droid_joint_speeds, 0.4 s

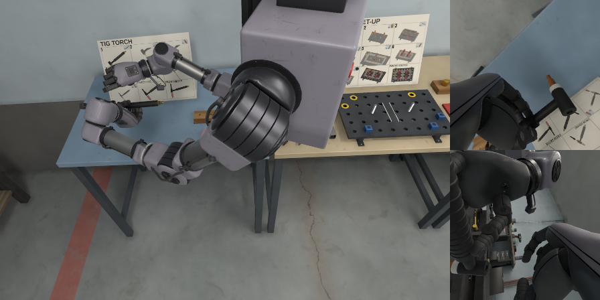R joints 23 -5 89 63 -52 -109, 682 -63 1157, 87 26 -42, -2 87 50, 12, tips 15 27 108, 23 66 110, 5 43 74, -11 40 65, -27 38 59. L joints 33 -8 61 -147 82 -69, 613 -59 1088, 28 -94 -20, 11 -17 98, 14, tips 16 -31 124, 22 -61 126, 5 -60 125, -12 -60 122, -30 -55 109. Torso joints 642. Base. Camera -70 531 1803, 29 -56 -78, -92 -38 -7

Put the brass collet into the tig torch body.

[0.00, 0.00, 0.04, -0.02, -0.02, 0.04, 0.86, 0.001, -0.003, 0.005, 0.000, 0.005, 0.006, 0.000, 0.000, 0.000, 0.001, -0.001, 0.003, 0.000, 0.000, 0.000, 0.00, 0.00, 0.00, 0.00, 0.00, 0.00, 1.00, 0.000, 0.000, 0.000, 0.000, 0.000, 0.000, 0.000, 0.000, 0.000, 0.000, 0.000, 0.000, 0.000, 0.000, 0.000, 0.000, 0.000, 0.000, 0.000]
